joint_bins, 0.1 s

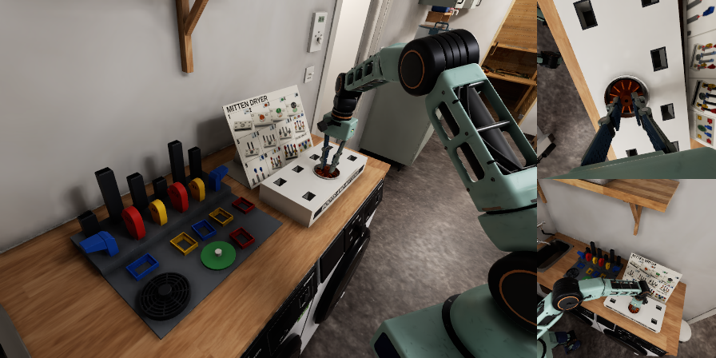R joints -8 50 -20 71 17 62 42, 646 -34 104, 1 0 -100, 82 57 1, 23. Torso joints 425. Base. Camera -52 450 604, 76 -29 -58, -29 -95 9

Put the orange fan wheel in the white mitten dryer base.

128 129 128 128 128 127 128 0 128 128 128 128
